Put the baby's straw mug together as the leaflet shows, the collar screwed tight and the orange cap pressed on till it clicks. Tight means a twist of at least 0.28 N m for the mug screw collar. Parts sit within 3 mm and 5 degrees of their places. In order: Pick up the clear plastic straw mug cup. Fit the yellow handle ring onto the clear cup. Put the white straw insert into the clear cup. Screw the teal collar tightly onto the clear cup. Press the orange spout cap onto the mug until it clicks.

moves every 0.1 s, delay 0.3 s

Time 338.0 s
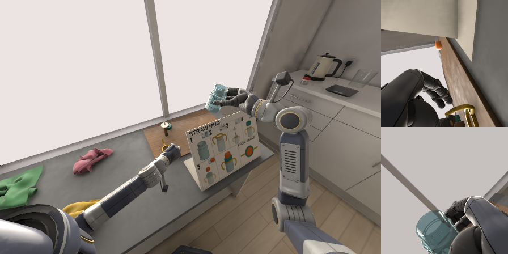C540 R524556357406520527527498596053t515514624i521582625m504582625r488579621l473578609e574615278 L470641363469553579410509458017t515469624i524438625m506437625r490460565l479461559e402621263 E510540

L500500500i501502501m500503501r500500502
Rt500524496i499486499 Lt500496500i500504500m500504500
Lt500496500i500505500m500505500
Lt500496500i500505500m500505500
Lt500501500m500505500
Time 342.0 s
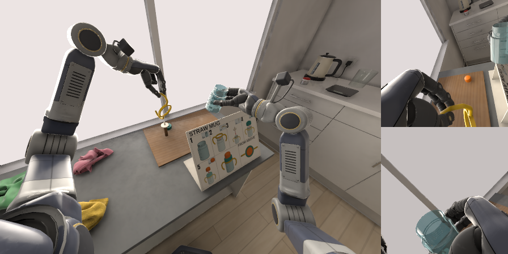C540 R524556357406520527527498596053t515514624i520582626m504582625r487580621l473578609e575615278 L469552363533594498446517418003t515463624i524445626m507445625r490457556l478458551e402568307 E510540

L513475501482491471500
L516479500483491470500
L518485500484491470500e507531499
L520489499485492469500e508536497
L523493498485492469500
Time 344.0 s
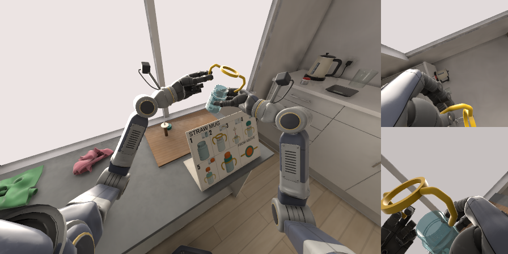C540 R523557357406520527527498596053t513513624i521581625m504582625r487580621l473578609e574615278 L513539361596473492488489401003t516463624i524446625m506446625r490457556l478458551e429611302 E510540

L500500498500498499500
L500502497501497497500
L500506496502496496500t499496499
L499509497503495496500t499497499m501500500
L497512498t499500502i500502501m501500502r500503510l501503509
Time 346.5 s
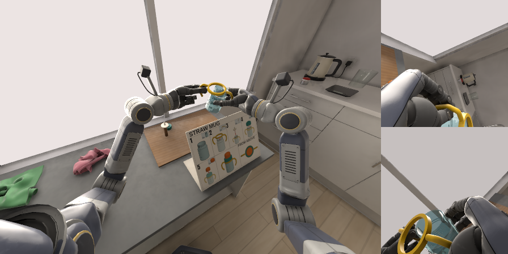C540 R524557357406520527527498596053t516514624i521582625m504582625r488580621l473578609e574615278 L509549360599492508505473404000t515458624i524450625m506451625r490458556l478459551e426613300 E510540

L505499500498495504500
L506499500498494502500e502490507
L505499500498494502500e503491507
Rt500524496 L504499500498494502500e505492507
L505499500498494502500
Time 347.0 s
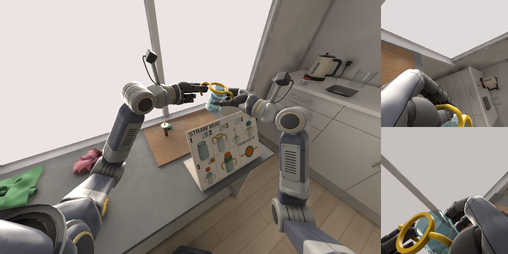C540 R524557357406520527527498596053t516514624i521582625m504582625r488580621l473578609e574615278 L510548360598505518518465408000t515458624i524450625m506451625r490457556l478459551e425602308 E510540

L505498500499495502500
L504499501499495502500
L504499500499495502500
L504498500499495502500
L502499499499497501500
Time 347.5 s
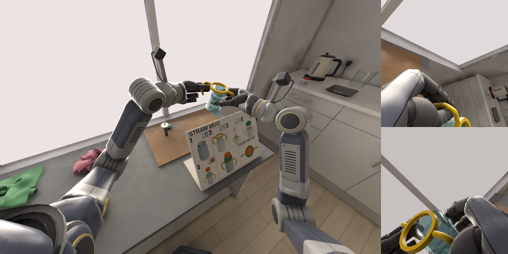C540 R523557357406520527527498596053t515514624i521582625m504582625r488580621l473578609e574615278 L512548361596510528529463412000t515458624i524450625m506451625r490457556l478459551e428597312 E510540

hold
hold
L499499499
hold
L501499501498501500500
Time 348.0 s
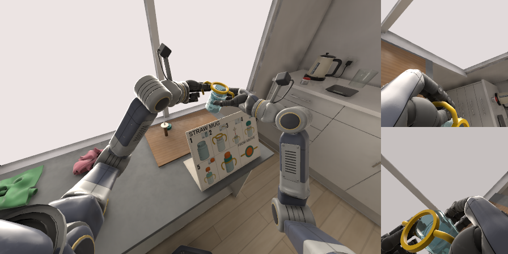C540 R523557357406520527527498596053t515514624i521582625m504582625r488580621l473578609e574615278 L514548362594512533535462414000t515458624i524450625m506451625r490457556l478459551e430594314 E510540

L502500502496503499500
L503501503495504499500
Rt502524496 L503501504494504500500
L503500504494504500500
L503500504494504499500
L503500504494505499500
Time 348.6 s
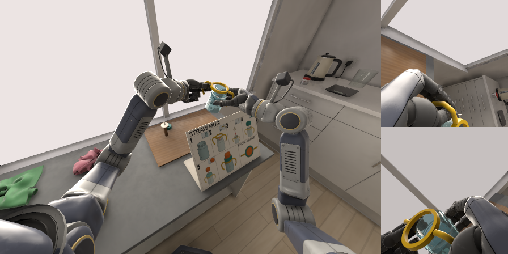C540 R523557357406520527527498596053t515514624i521582625m504582625r488580621l473578609e574615278 L515548363595513529532457415000t515458624i524450625m506451625r490457556l478459551e431593314 E510540

L503501504494505499500
L503501504494504500500
L503500504495504500500e500493503
L502500503495504499500
L501500503496503499500
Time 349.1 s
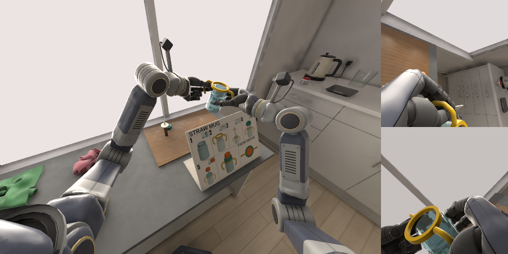C540 R523557357406520527527498596053t515514624i521582625m504582625r488580621l473578609e574615278 L516549366597515519524447419000t515458624i524450625m506451625r490457556l478459551e432591316 E510540

hold
L501499499499500500500
hold
hold
L498499497504497502500
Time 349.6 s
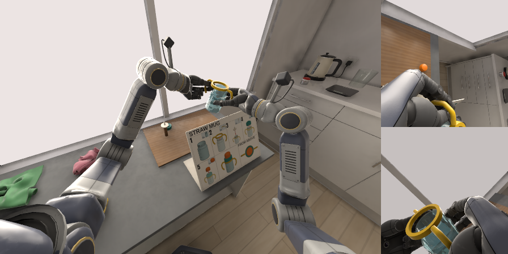C540 R523556357406520527527498596053t515514624i521582625m504582625r488580621l473578609e574615278 L518549368598515512519441422000t515458624i524450625m506451625r490457556l478459551e433589317 E510540

L497499496507495505500
L497500495509493507500
L497500494510491507500
L497500493511491507500
L497499493511491508500
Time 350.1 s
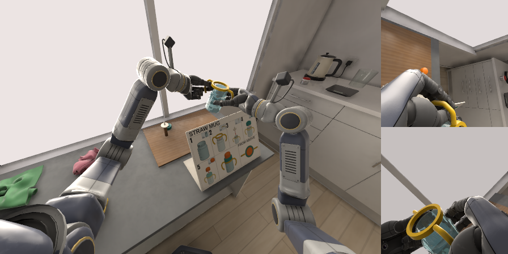C540 R523556357406520527527498596053t515514624i521582625m504582625r488580621l473578609e574615278 L517549367597518517524445420000t515458624i524450625m506451625r490457556l478459551e433588317 E510540

L497499494511491508500
L498500494511491507500
L498500494510491507500e498493502
L498499494510492507500
L497500494509492506500
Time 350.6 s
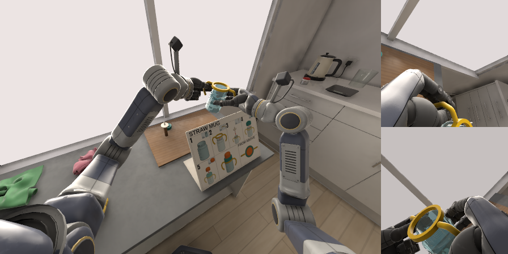C540 R523556357406520527527498596053t515514624i521582625m504582625r488580621l473578609e574615278 L515550365589526537544467417000t515458624i524450625m506451625r490457556l478459551e431586317 E510540

L497502494508493504500
L497503496505495503500
L497504497503496501500
L497505497502496500500
L497505497502495500500
